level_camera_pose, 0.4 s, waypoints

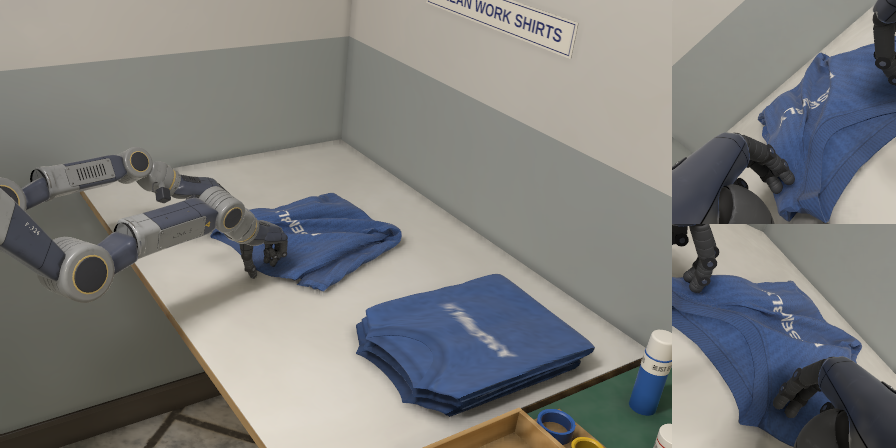R -95 874 1423, 8 99 11, 57 -14 81, 37, tips 15 21 124, 24 73 125, 6 73 125, -10 40 66, -21 39 60. L -208 868 1586, 31 94 14, -85 34 -40, 37, tips 15 -21 125, 23 -74 126, 6 -73 126, -10 -40 66, -22 -39 59. Base. Camera 1692, 3 47 88, 100 -7 0
R476718606508599511557486581037t500500500i500500500m500500500r500500500l500500500 L448717646531594514415534460037t500500500i500500500m500500500r500500500l500500500 B500500500

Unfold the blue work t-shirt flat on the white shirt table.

R477719606504600505557494582026t500505500i500495500m500495500 L448718647524596511412526460023t500493500i500508500m500507500r500500499
